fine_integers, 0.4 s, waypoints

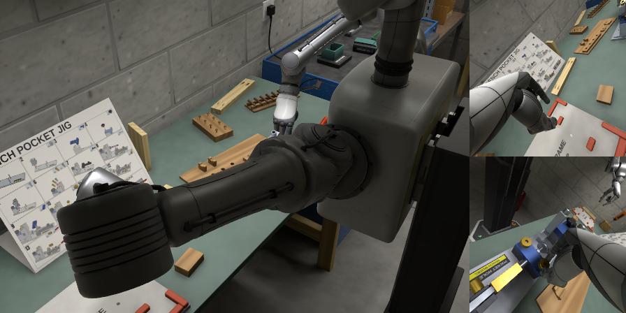R 428 -345 919, 1 0 -100, -27 96 0, 6, tips 16 37 133, 16 70 134, 7 48 68, -11 47 60. L 470 346 1057, 0 0 -100, -82 57 0, 20, tips 14 -26 134, 17 -76 135, 7 -47 80, -11 -43 71. Base. Camera -151 828 1806, 45 -67 -59, -83 -55 0
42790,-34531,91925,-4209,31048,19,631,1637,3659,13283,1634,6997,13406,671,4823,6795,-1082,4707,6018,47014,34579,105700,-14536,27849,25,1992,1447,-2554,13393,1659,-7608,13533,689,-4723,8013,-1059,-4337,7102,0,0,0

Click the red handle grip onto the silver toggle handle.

42288,-34597,91954,-4136,31118,1,744,1684,3655,13226,1613,7305,13381,670,4802,6797,-1082,4716,6020,46976,34641,105699,-14545,27890,62,1945,1498,-2619,13391,1651,-7512,13531,683,-4686,7989,-1060,-4336,7013,-13,10,0
